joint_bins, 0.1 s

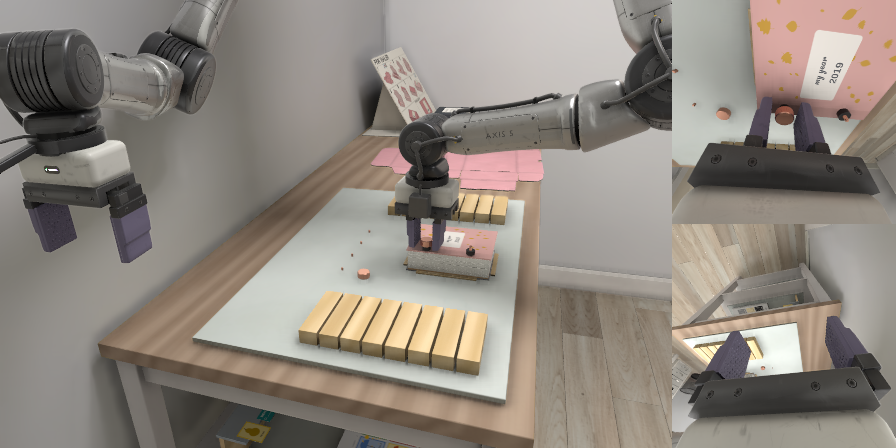R joints 35 15 -25 76 26 -103 20, 580 -222 1005, 0 0 -100, 0 -100 0, 94. L joints 29 24 -106 109 22 -79 -85, 158 51 842, 0 0 -100, 10 100 0, 30. Torso joints 641. Base. Camera 949 199 1224, -85 -34 -40, -34 94 -6

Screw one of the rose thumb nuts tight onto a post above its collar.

128 128 128 128 128 128 128 255 117 129 141 128 122 124 159 81 128 128 128 128
